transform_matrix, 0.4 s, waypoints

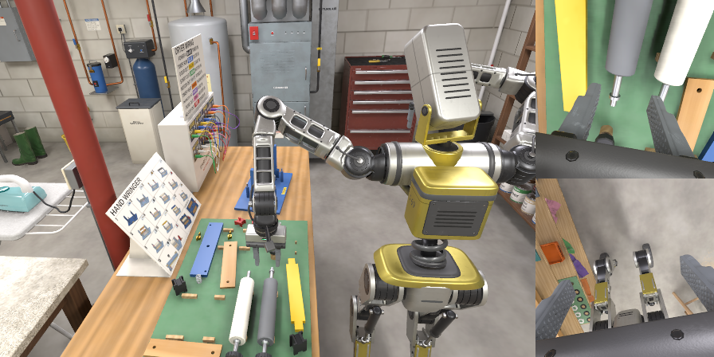R 395 -80 361, 0 0 -100, 0 -100 0, 110. L -107 479 126, 0 0 -100, 1 100 0, 50. Base. Camera -823 382 833, 86 10 -50, 10 -99 -4
right matrix: 1.000 0.000 0.000 0.395 0.000 -1.000 0.000 -0.080 0.000 0.000 -1.000 0.361; gripper: 0.110
left matrix: -1.000 0.008 0.002 -0.107 0.008 1.000 0.004 0.479 -0.002 0.004 -1.000 0.126; gripper: 0.050
base: 0.000 0.000 0.000

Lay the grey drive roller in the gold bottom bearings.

left matrix: -1.000 -0.008 0.000 -0.172 -0.008 1.000 0.001 0.472 0.000 0.001 -1.000 0.102; gripper: 0.059
